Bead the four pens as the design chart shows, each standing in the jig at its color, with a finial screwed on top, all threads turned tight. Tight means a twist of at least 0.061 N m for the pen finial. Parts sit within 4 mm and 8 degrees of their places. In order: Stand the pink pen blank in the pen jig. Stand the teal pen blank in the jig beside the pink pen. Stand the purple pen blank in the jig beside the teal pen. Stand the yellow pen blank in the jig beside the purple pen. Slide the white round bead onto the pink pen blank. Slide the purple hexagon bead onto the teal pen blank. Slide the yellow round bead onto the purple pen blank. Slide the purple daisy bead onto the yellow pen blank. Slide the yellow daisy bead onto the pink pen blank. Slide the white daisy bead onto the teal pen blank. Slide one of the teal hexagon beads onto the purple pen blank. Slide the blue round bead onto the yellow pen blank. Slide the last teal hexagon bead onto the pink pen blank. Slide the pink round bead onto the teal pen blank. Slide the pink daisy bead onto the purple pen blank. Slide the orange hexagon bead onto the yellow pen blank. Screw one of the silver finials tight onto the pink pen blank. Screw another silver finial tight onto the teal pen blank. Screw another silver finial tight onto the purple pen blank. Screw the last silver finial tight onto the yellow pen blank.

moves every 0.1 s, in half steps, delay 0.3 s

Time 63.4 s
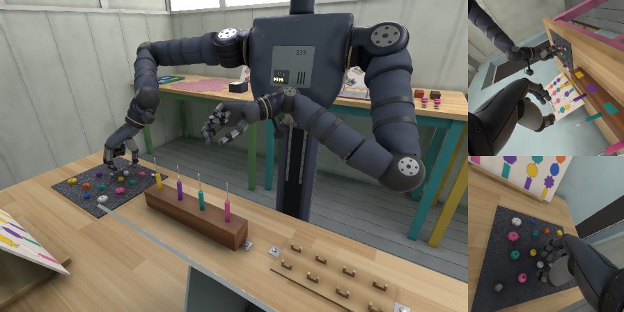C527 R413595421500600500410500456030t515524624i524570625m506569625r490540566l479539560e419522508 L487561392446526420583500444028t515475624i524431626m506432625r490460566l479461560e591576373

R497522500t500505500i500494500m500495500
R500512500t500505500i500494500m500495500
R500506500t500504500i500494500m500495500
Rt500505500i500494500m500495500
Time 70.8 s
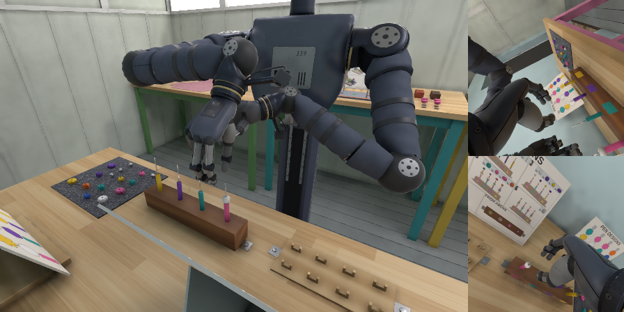C527 R488562357500600500443500418032t515523625i524570626m506570625r490540561l479539555e437523426 L487560392446526420583500444028t515475624i524431626m506432625r490460566l479461560e591576373

R416500555r500500502l500500502
R417500556r500500502
R417502556l500500501
R416502555
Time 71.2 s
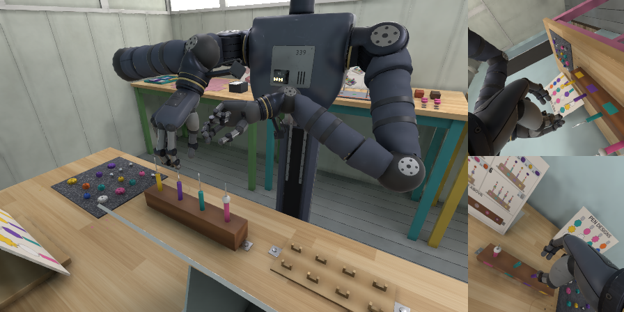C527 R471561368500600500443500418032t515523624i524570626m507570625r490540563l479539557e424522444 L487561392446526420583500444028t515475624i524431626m506432625r490460566l479461560e591576373

R416504555
R418512554
R419520552
R421528551
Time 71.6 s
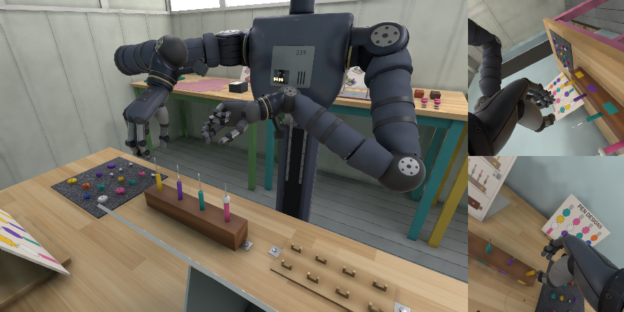C527 R450561382500600500443500418032t515523624i524570626m507570625r490540565l478539559e416522467 L487561392446526420583500444028t515475624i524431626m506432625r490460566l479461560e591576373

R424536552
R424540552
R423542550
R423542550
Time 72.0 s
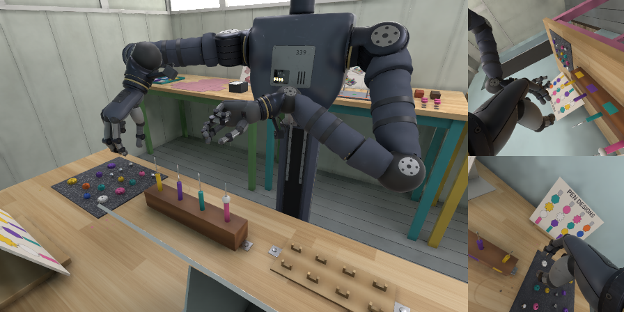C527 R432565393500600500443500418032t515523624i524570626m507570625r490540565l478539559e415521489 L487561392446526420583500444028t515475624i524431626m506432625r490460566l479461560e591576373

R425542550
R425540550498500501500
R424540549
R430542547
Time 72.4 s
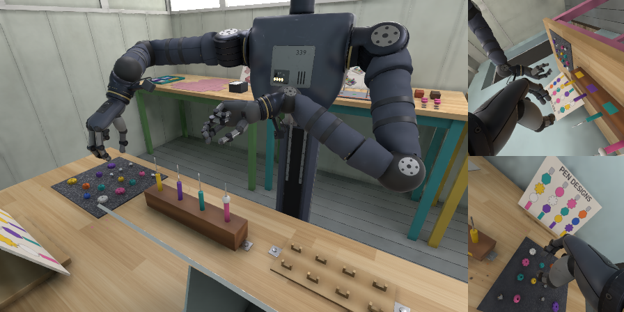C527 R415575405500600501443500418032t515523624i524570626m507570625r490540565l478539559e418520505 L487561392446526420583500444028t515475624i524431626m506432625r490460566l479461560e591576373

R440542540
R456542528
R473544517
R489536508
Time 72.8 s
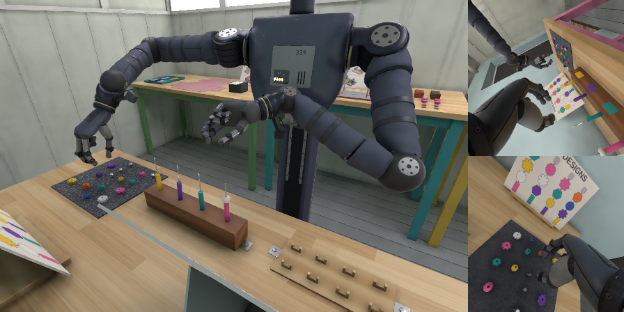C527 R398584415500600500444500417032t515523624i524570626m507570625r490540566l478539559e421518514 L487561392446526420583500444028t515475624i524431626m506432625r490460566l479461560e591576373

R498526501
hold
hold
hold
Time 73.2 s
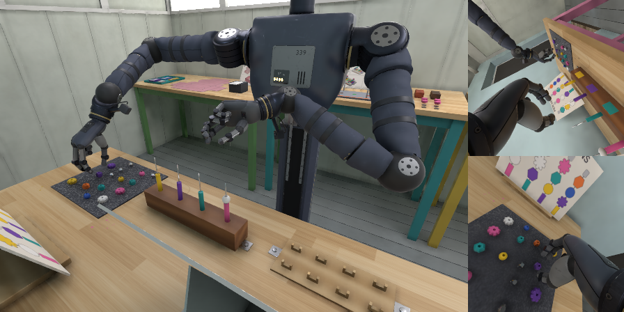C527 R391593420500600500444500417032t515523624i524570626m507570625r490540566l478539559e421518514 L487561392446526420583500444028t515475624i524431626m506432625r490460566l479461560e591576373

R500500500
hold
R501508502t500504501i500493500m500495500
R502520503
R501524502t500505500i500493499m500495500
